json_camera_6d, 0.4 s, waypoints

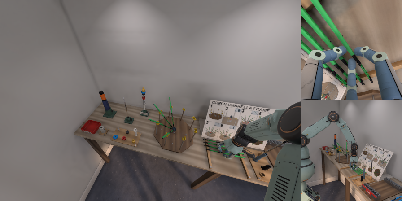R 503 356 686, 0 75 67, -96 19 -20, 21, tips 0 -21 146, 12 7 147, -18 10 147. Base. Camera 740, 0 -75 -67
{"arm": {"position": [0.503, 0.356, 0.686], "rotation": [0.275, 0.640, -0.718, -0.961, 0.187, -0.202], "gripper": 0.021, "thumb": [0.000, -0.021, 0.146], "index": [0.012, 0.007, 0.147], "middle": [-0.018, 0.010, 0.147]}, "base": [0.000, 0.000, 0.000]}

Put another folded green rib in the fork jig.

{"arm": {"position": [0.503, 0.356, 0.686], "rotation": [0.275, 0.640, -0.718, -0.961, 0.187, -0.202], "gripper": 0.015, "thumb": [0.000, -0.021, 0.147], "index": [0.005, 0.003, 0.145], "middle": [-0.018, 0.010, 0.147]}, "base": [0.000, 0.000, 0.000]}
